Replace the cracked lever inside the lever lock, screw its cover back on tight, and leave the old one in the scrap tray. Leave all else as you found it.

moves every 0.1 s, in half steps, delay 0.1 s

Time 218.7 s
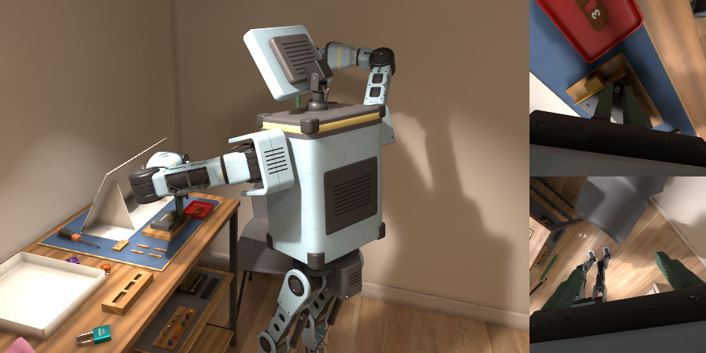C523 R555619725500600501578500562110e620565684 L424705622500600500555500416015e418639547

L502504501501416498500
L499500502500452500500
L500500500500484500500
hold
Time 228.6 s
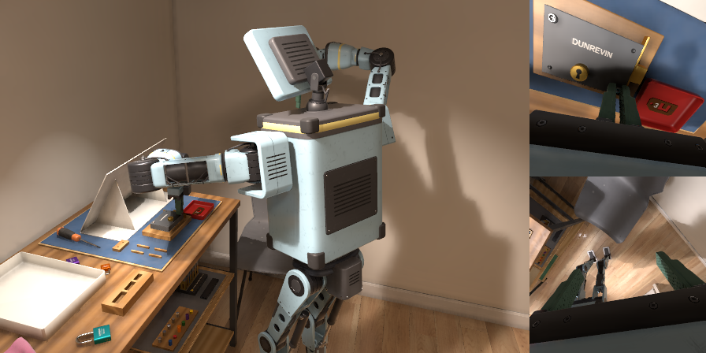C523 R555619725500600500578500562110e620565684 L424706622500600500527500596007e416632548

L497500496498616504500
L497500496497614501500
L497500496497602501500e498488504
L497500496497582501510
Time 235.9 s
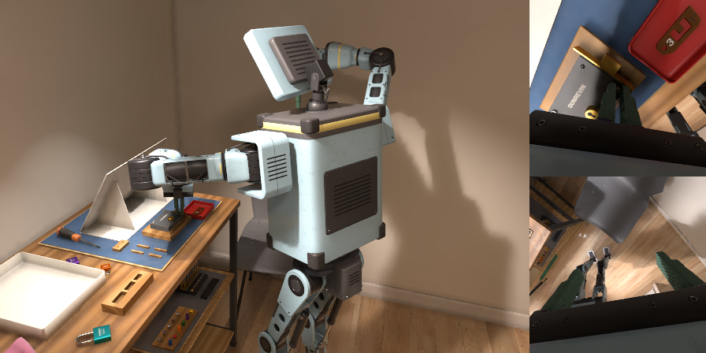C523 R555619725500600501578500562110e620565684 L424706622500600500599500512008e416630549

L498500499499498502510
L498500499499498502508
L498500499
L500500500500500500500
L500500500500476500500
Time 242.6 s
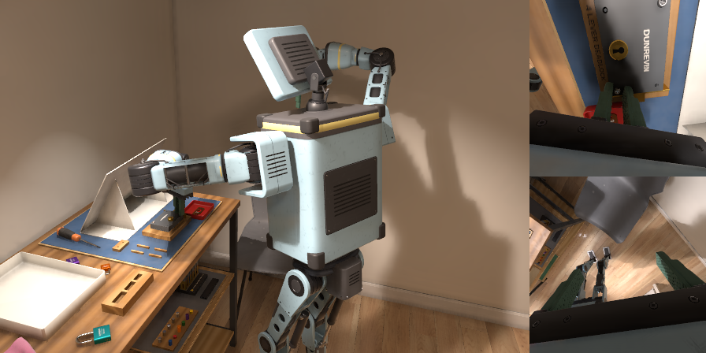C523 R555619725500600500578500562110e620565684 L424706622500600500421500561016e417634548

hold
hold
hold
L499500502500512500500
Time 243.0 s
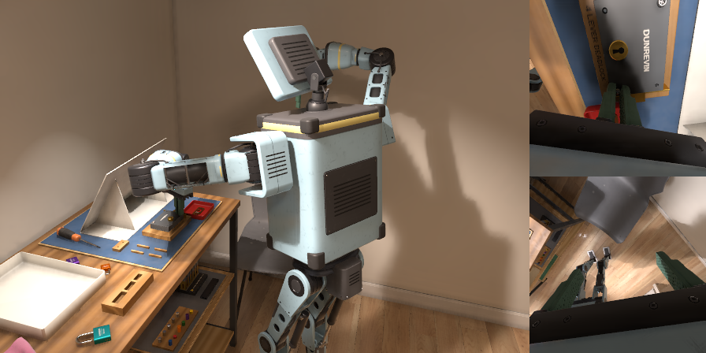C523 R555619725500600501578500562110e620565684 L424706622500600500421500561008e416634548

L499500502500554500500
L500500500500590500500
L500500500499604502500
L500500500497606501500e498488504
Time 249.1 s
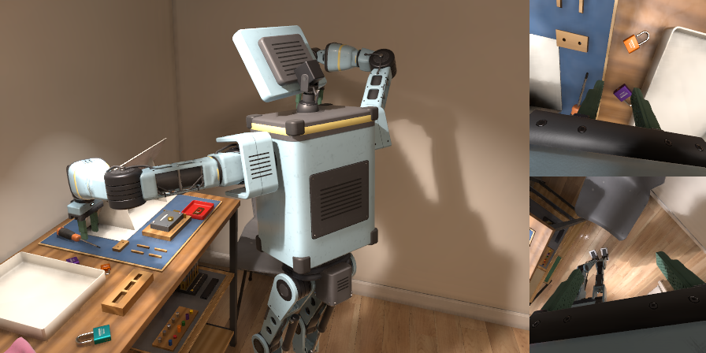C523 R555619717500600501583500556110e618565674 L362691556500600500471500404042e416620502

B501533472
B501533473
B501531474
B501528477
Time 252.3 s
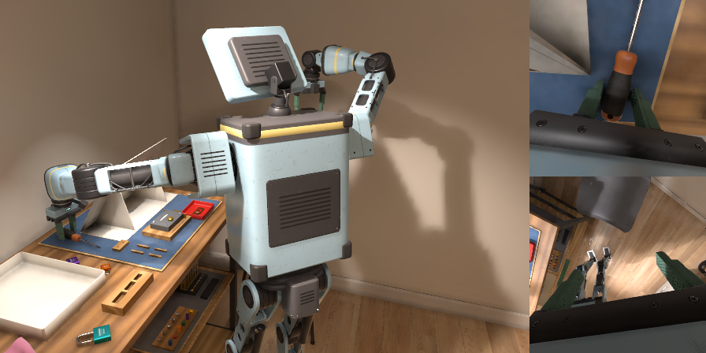C523 R553619701500600501590500544110e608565647 L327716590500600500458500409042e378635540

L500504500
hold
L500500500
L500500500500500500460
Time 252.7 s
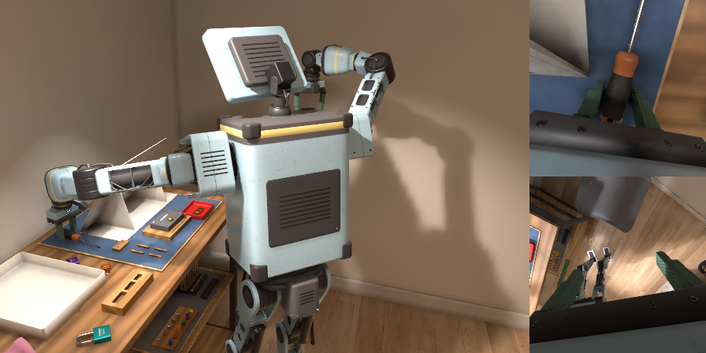C523 R553619701500600501590500544110e608565647 L327717590500600500458500409042e379635540

L500500500500500500460
L500500500500500500466
hold
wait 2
L500480500
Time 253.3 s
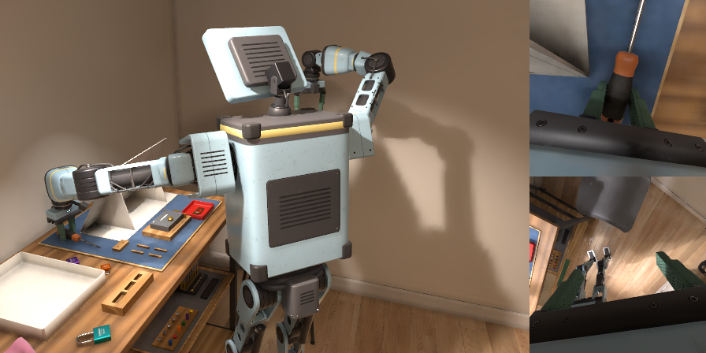C523 R553619701500600500590500544110e608565647 L327717590500600500458500409033e379635540

L500462500
L501454494500508500500
L503458486500520500500
L505462469500542500500
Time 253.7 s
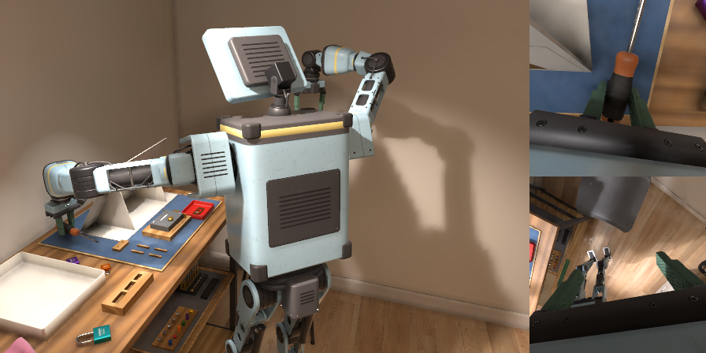C523 R553619701500600500590500544110e608565647 L327709589499600500454499411033e378633537

L508464454500566500500
L510464445498578499500
L511464443498584499500
L514470446499586497500
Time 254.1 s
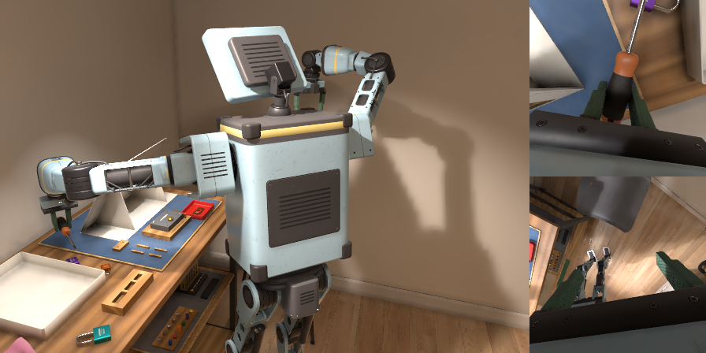C523 R553619701500600500590500544110e608565647 L329701579499600500416499445033e379627526

L518476451499586497500
L522484457500586500500
L526490462500584500500
L529494465498584499500
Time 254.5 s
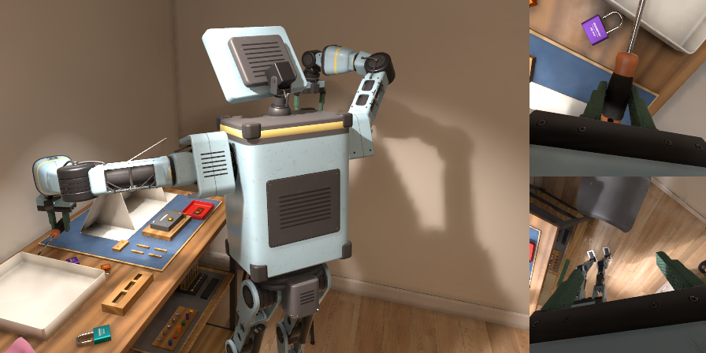C523 R553619701500600500590500544110e608565647 L333696569499600501400499509033e381623513

L529496470498586499500
L531498475500586500500
L533498479500586500500
L536500487500586500500e511494474
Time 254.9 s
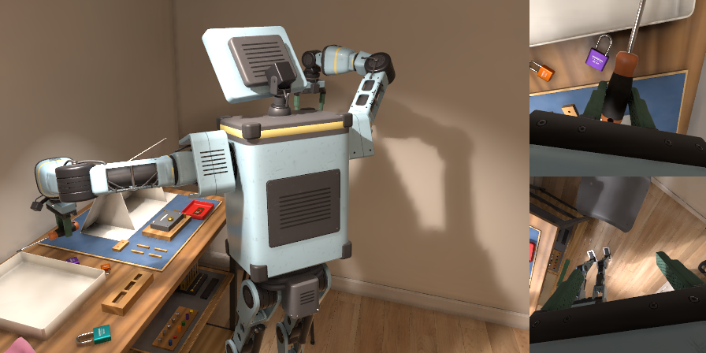C523 R553619701500600500590500544110e608565647 L340695563499600501427499568033e384619505

L537502494498586499500
L538502501498586499500
L536500505500584500500
L535502507500580500500
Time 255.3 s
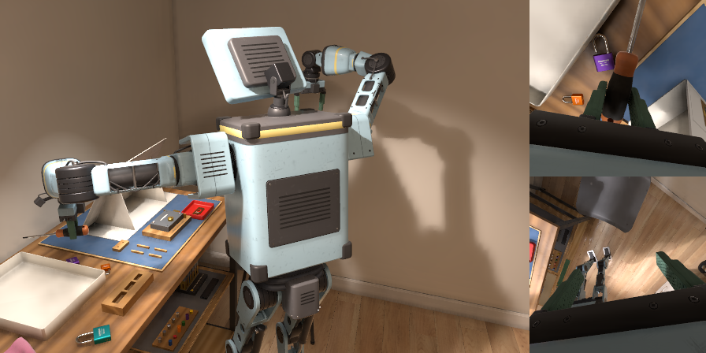C523 R553619701500600501590500544110e609565647 L348695562500600500484500599033e387617500

L531502505500574500500
L525502504500556500500
L517502502500538500500
L508500502500520500500
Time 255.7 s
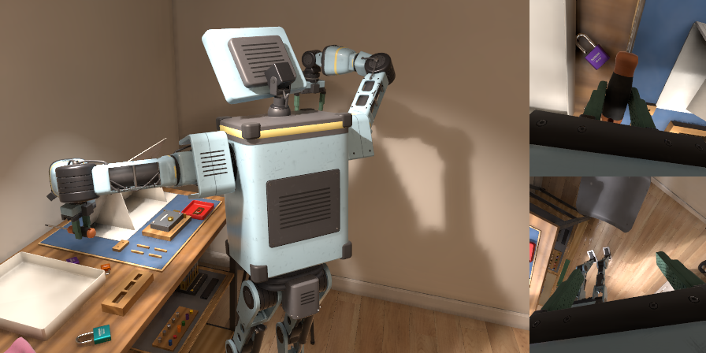C523 R553619701500600500590500544110e609565647 L354696563500600500533500594033e387616499

L502500501
hold
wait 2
B499497501
B497492502
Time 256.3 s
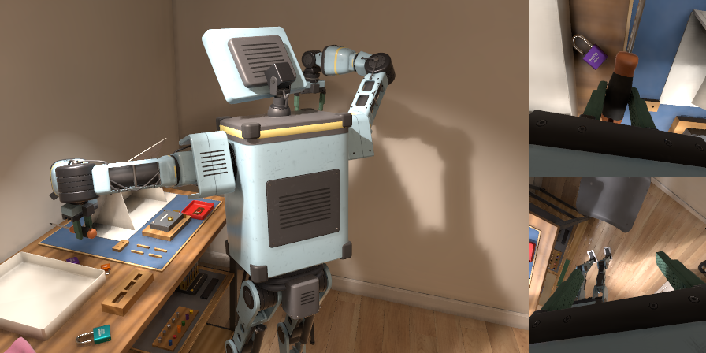C523 R553619701500600500590500544110e609565647 L355696563501600500538500592033e387616499

B494487504
B492482505
B490477507
B489473508
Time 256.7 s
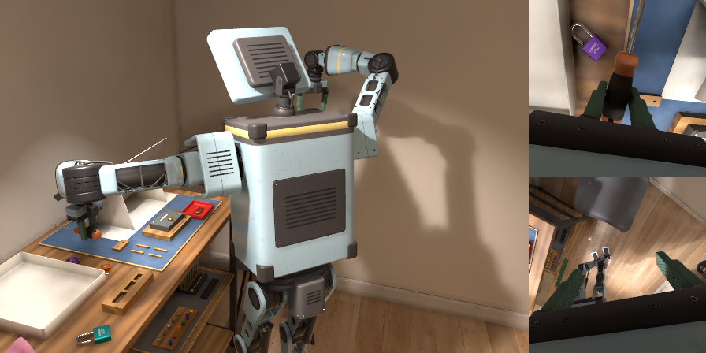C523 R557619702500600500589499545110e613565649 L360696562501600500537500593033e394616498

B487470509
B486467509
B485465510
B485464510
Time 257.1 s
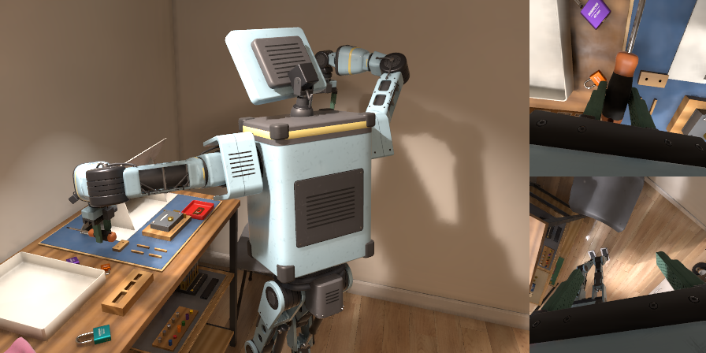C523 R568619704500600500588499547110e625565652 L375696558501600500534500594033e410616495

B485464510
B485465510
B486467510
B487469509
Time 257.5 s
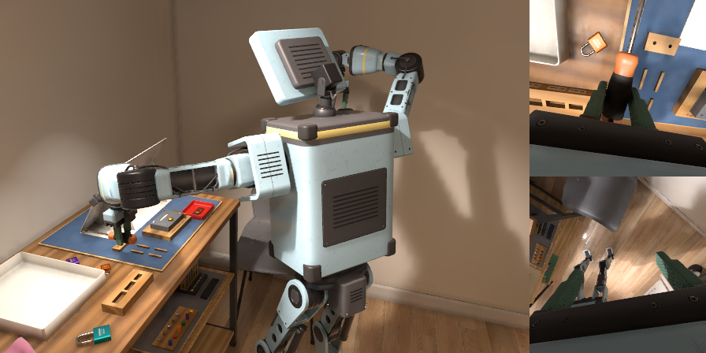C523 R581619706500600500587500550110e640565656 L393696555501600500531500595033e429616493

B488472508
B489475507
B491479506
B493484505
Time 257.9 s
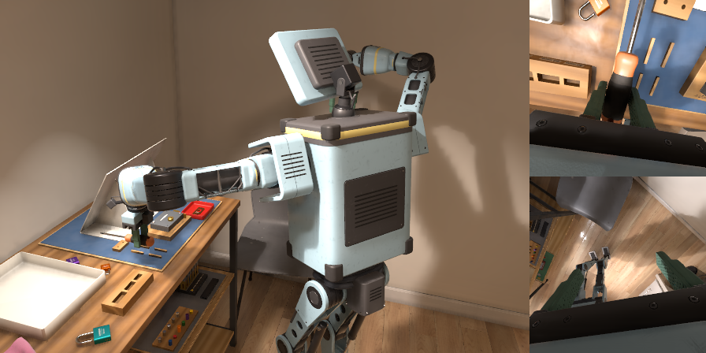C523 R591619709500600500585500552110e651565660 L407696552500600500529500596033e445616491

B496490504
B498495502
hold
hold
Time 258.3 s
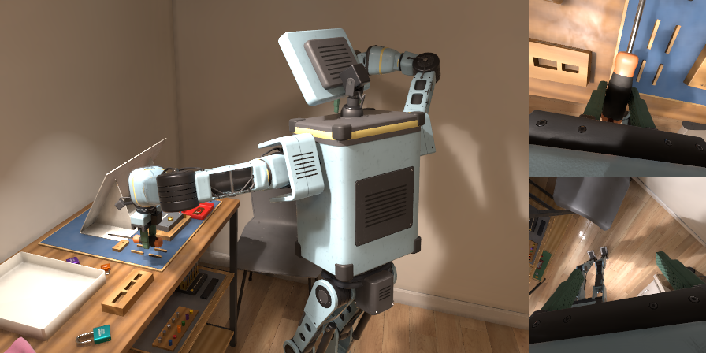C523 R595619710500600500585500553110e656565662 L413696551500600500528500596033e452616491

hold
hold
L503500504
L509504518
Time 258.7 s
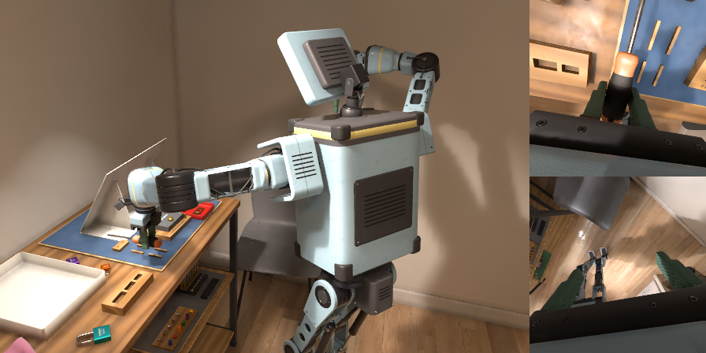C523 R595619709500600501585500553110e656565662 L412696551501600500528500596033e451616491

L515508537
L523512557
L531514572
L535518581
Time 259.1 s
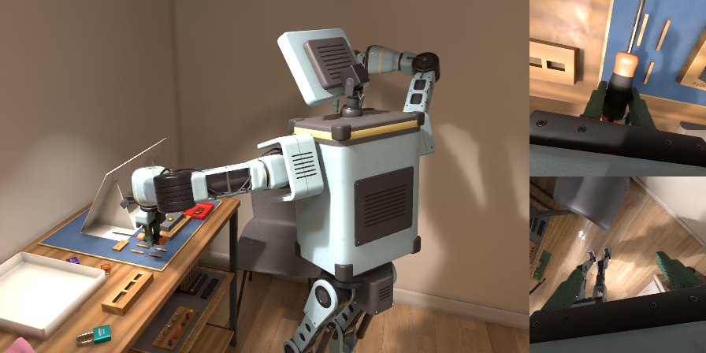C523 R595619709500600501585500553110e656565662 L415698559501600500528500596033e449618495

L536520579501500503500
L530524565
L520530548
L511536531
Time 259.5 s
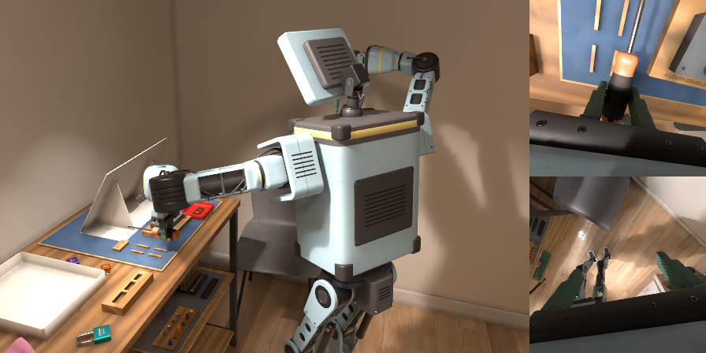C523 R595619710500600500585500553110e656565662 L423703575500600500528500596033e443624505

L507538517
L504536509
L501532503
L500518500
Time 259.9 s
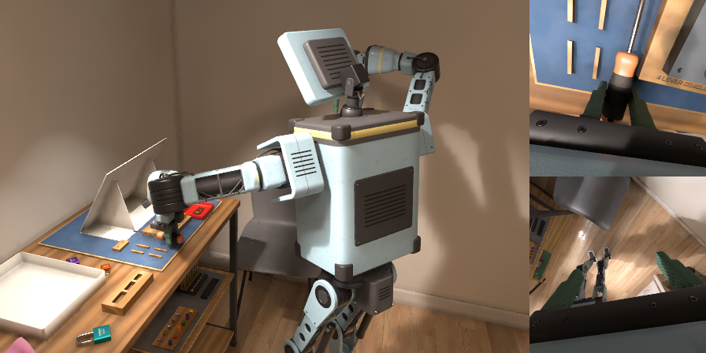C523 R595619709500600501585500553110e656565662 L424711580500600500528500596033e442629511

hold
hold
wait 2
L500502500
L500506500
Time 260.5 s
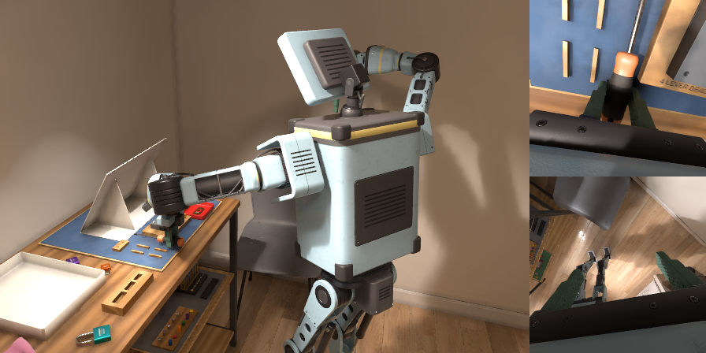C523 R595619709500600501585500553110e656565662 L424713580500600500528500596033e441629511

L500508500
L500508500
L500508500
L500508500
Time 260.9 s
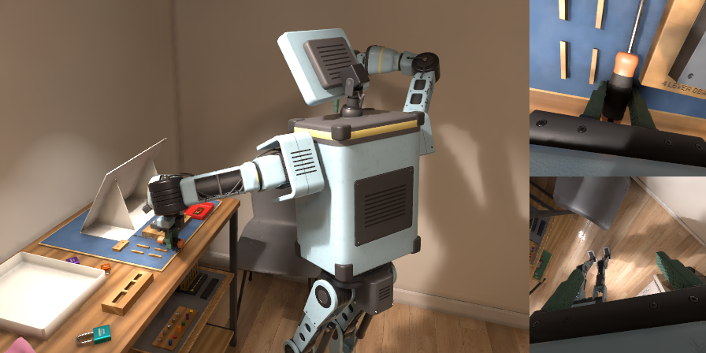C523 R595619709500600500585500553110e656565662 L424715580500600500528500596033e441630512

L500508500
L500508500
L500506500
L500500500
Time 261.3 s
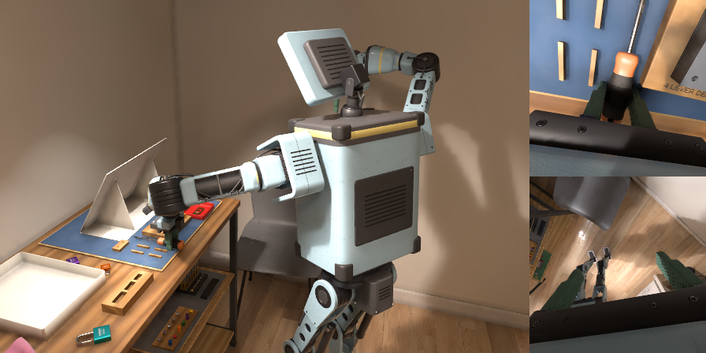C523 R595619709500600501585500553110e656565662 L424717580500600500528500596033e441630512

hold
hold
hold
hold
hold
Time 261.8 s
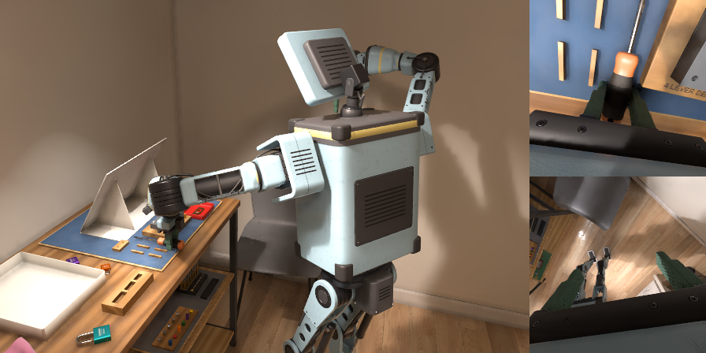C523 R595619709500600501585500553110e656565662 L424717580500600500528500596033e441630512

L500500500500500500510
L500500500500500500508
hold
hold
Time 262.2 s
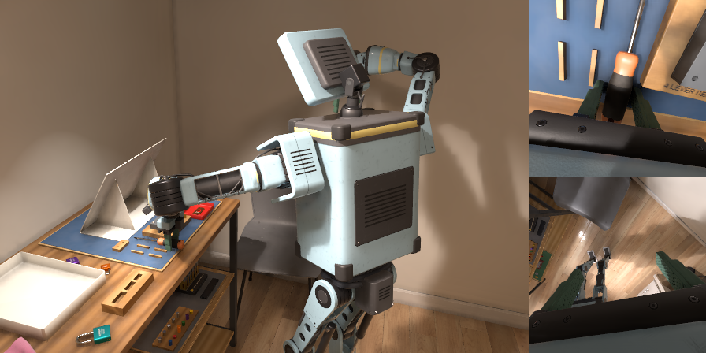C523 R595619709500600501585500553110e656565662 L424717580500600500528500596041e441630512

L500500500501500503500
L500496500503500508500
L502492501505500516500
L503490499508500524500
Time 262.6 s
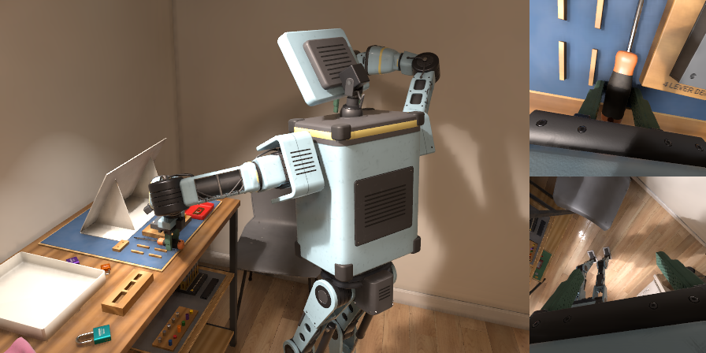C523 R595619710500600500585500553110e656565662 L424716580495600501528500596041e441630512

L503490499510500530500
L503488499510500530500
L503486499510500530500
L503484499511500531500
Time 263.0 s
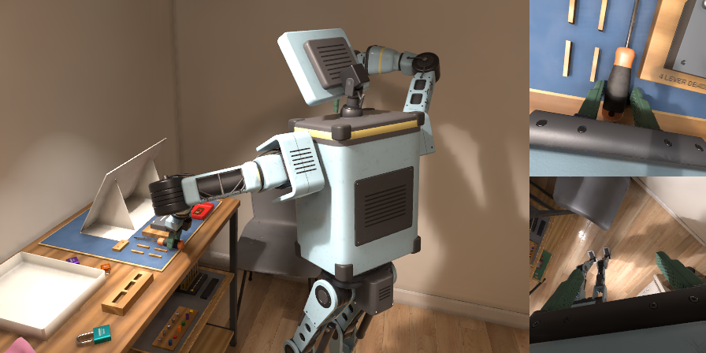C523 R595619709500600500585500553110e656565662 L425713580473596508528500596041e443628507

L503484499510500530500
L502486501508500529500
L502488501508500524500
L502492501507500517500
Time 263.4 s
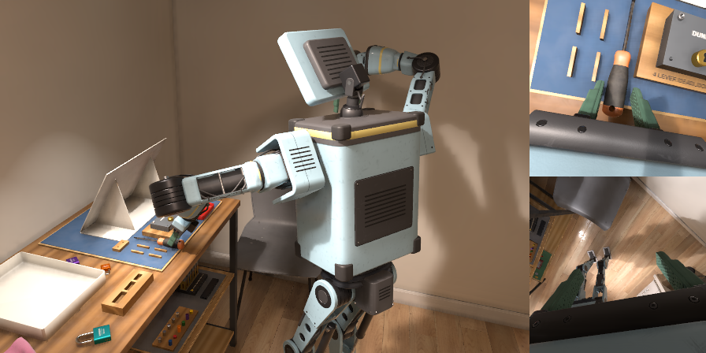C523 R595619709500600500585500553110e656565662 L425710580452587513528501596041e444627505

L501494498503500511500
hold
hold
hold
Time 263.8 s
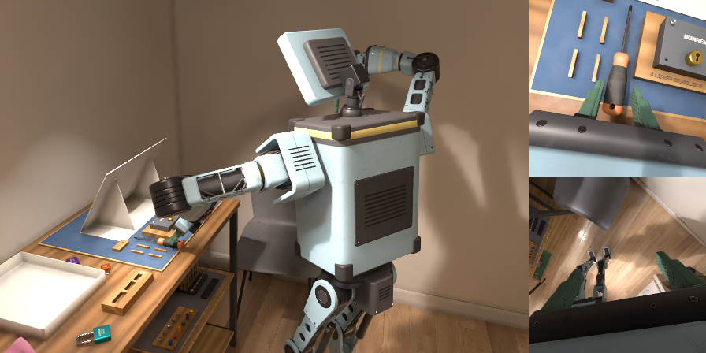C523 R595619709500600500585500553110e656565662 L426709580447583516528500596041e444628504

L493512501
L488526501502498501500
L491530500
L498524499
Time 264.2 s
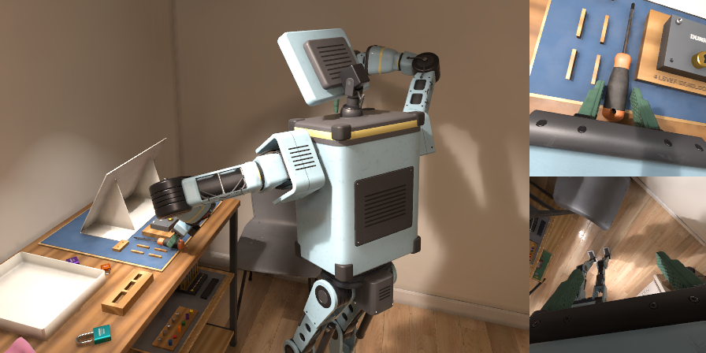C523 R595619709500600501585500553110e656565662 L424713580446583516527500596041e444629505

L501514498
hold
L500500500
L500500500500500500460
hold
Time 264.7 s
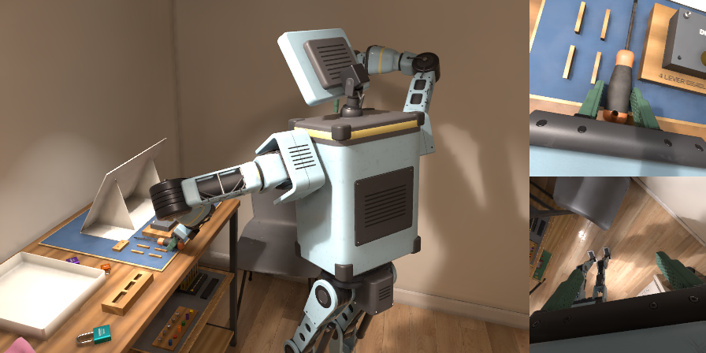C523 R595619709500600501585500553110e656565662 L424715579446583516527500596041e444630506

hold
hold
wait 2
L500480500
L500460500
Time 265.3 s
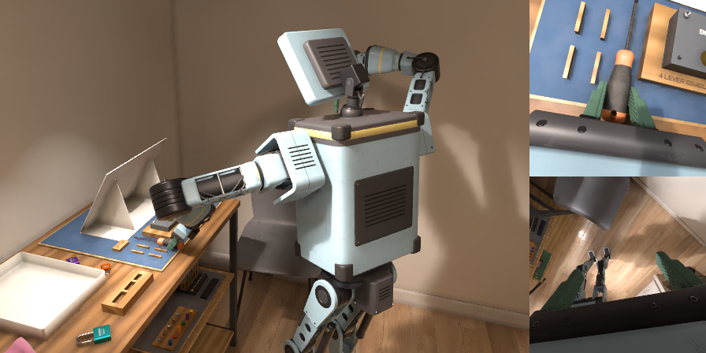C523 R595619709500600500585500553110e656565662 L424715579446583516528500596033e444630506

L500452504503498499500
L500448509509494496500
L499436520520484488500
L500424531532474481500
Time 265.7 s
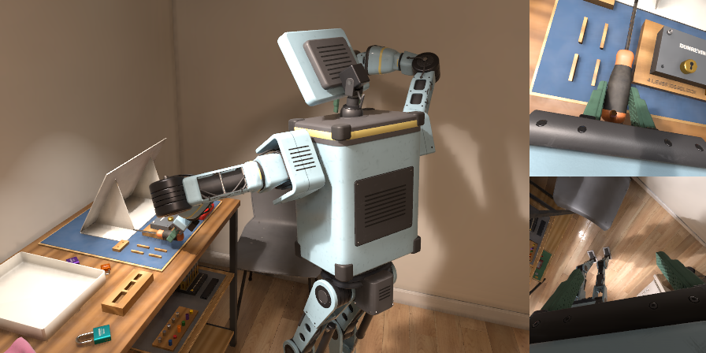C523 R595619709500600501585500553110e656565662 L424705580447583517525496597033e445626503

L501414541540466474500
L500408547546462467500
L500404549546460463500
L500406549544460462500
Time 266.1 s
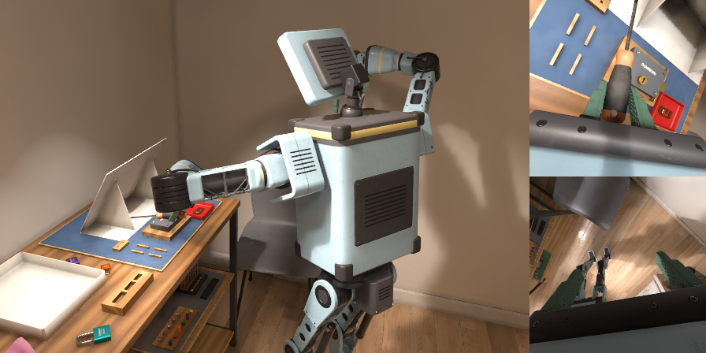C523 R595619709500600500585500553110e656565662 L424687589458585531497465594033e447620499

L500410549543458459500
L500416552542458454500
L500438552541460451500
L500460552540460448500
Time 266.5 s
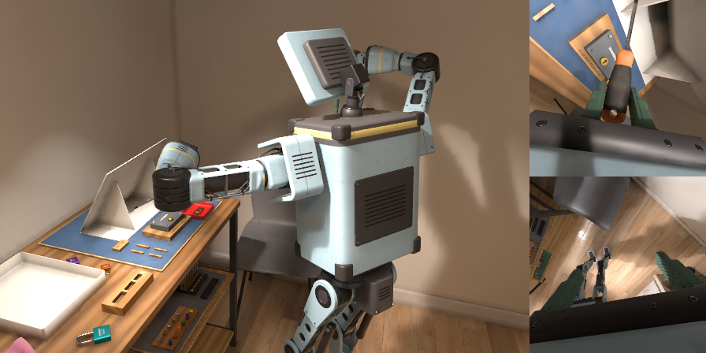C523 R595619709500600500585500553110e656565662 L424667601472583548455445570033e447618498

L501478555538458443500
L501486559536458438500
L500492561536458431500
L501494559534460430500
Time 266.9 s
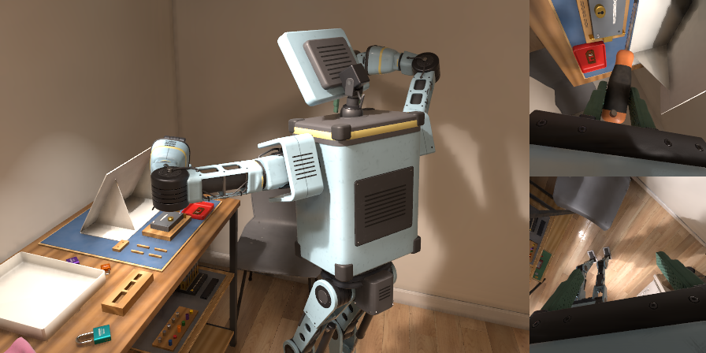C523 R595619709500600501585500553110e656565662 L424661613488575566415458533033e445620502

L500496547526468439500
L500496536519476454500
L501498521511488474500
hold
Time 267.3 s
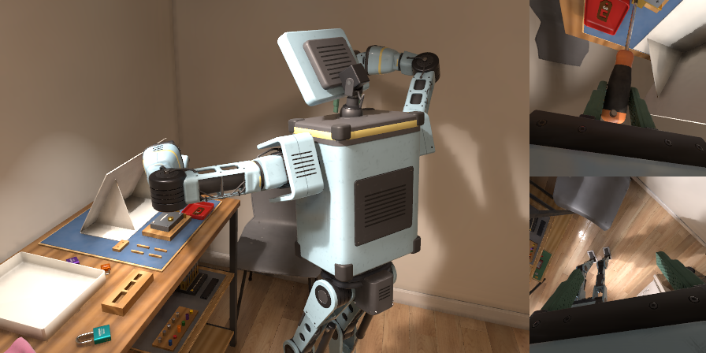C523 R595619710500600501585500553110e656565662 L424660624501561579400498503033e443623507

hold
hold
L501502498
L500506496
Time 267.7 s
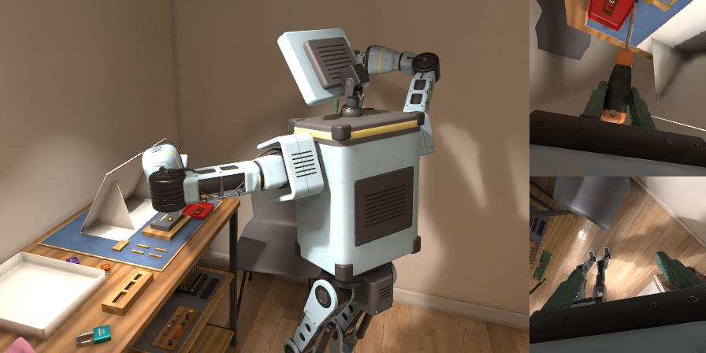C523 R595619709500600501585500553110e656565662 L424660625502560580400502502033e443623507

L498508495
L498508495
L498510495
L500510496
